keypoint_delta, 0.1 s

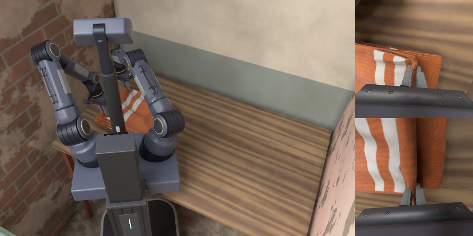R -292 1238 1466, 20 97 -10, -87 23 44, 8. L -392 1239 1268, 20 97 -10, -87 23 43, 9. Base. Camera 1340, 0 71 70, 100 0 0

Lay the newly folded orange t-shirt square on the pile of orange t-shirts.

R491510505498501500506499496 L490510505507499498499500502
